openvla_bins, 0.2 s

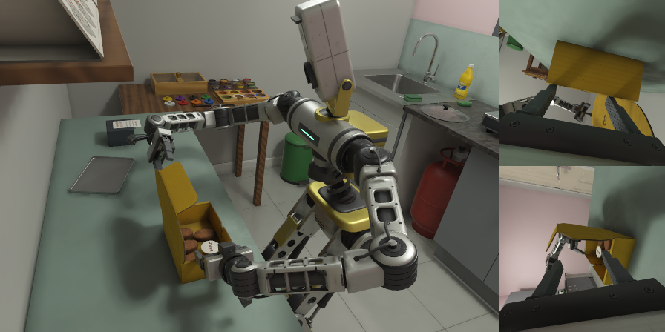R -257 2 1108, 33 68 -66, -45 73 52, 70. L -85 221 933, -38 -5 92, -92 14 -37, 86. Base. Camera 742, 7 -87 -49

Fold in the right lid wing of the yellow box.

118 128 132 139 167 104 161 128 128 128 128 128 128 200 128 128 128
